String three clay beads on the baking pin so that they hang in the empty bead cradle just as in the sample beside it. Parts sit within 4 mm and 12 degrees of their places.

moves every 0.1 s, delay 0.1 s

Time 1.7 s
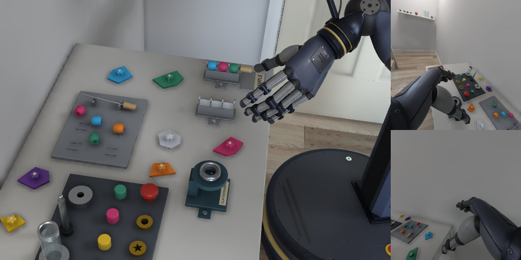C544 R500656575465561429409461511096t515488623i521606624m504606625r487607622l472604602e584685654 L534656438425565514525508597096t515512623i521394624m504394625r487393622l472396602e631655405

hold
Lm500502500
Li498500500m500519499r500511501l500502501
Li496500500m500544485r500542494l502524507
Li495500500m502555462r502564467l506554496
Lm502542456r503552448l507561468
Li498500500m502518468r502524456l504538454
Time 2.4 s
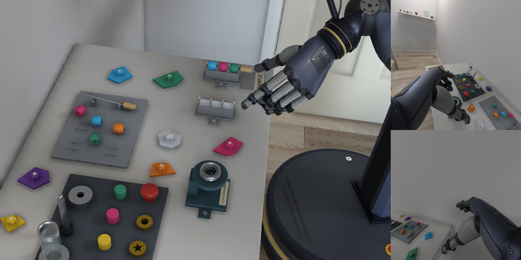C544 R500656575465561429409461511096t515488623i521606624m504606625r487607622l472604602e584685654 L534656438425565513525508597076t515512623i517395624m505447600r488449603l476437606e631655405

Ll502512463
Lm500501494r500500495l500500483
Lm500500496r500499495l501500494
Lr500499496 B500500494
B500500479
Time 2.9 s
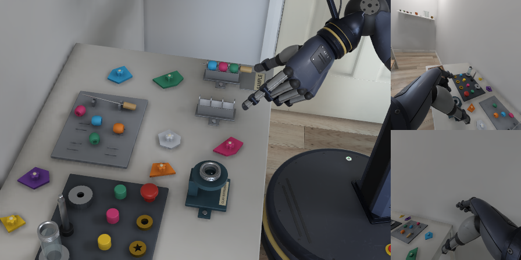C544 R500656575465561429409461511096t515488623i521606624m504606625r487607622l472604602e584685654 L534656438425565514525508597072t515512623i516395624m506456575r490460568l479461560e631655405

R500500501 B500500461
R500500503 L499500502 B500500450
B500500450
B500500461
B500500479
